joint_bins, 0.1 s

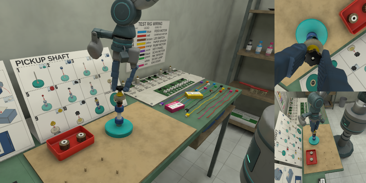R joints -12 37 93 2 44 78, 633 137 988, 10 4 -99, 91 40 11, 24. Torso joints 221. Base. Camera 283 630 1248, 43 -80 -41, -87 -50 6

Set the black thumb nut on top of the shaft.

127 128 128 122 129 176 61 128 128 128 128
